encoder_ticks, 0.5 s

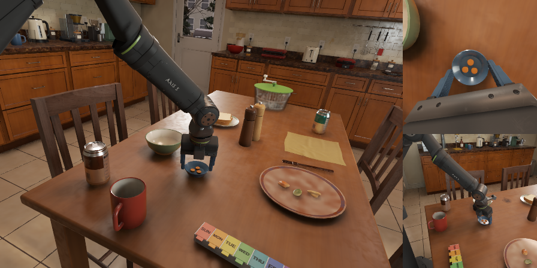R joints 75 55 76 20 41 -69, 237 -608 28, 26 -10 -96, -34 -94 0, 82. Camera -379 -348 451, 84 -36 -41, -35 -93 9
2899,2670,2916,2274,2519,1263,82

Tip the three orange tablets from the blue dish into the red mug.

2901,2643,2924,2267,2537,1271,70
